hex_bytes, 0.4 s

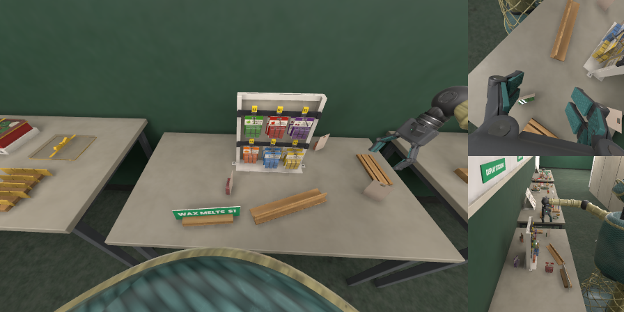R 565 462 454, -39 91 -13, -34 -1 94, 87. Base. Head 33 45. Camera 687, 0 71 71, 100 0 0

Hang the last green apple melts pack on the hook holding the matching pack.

4307309D0A007C934239B800800800800800
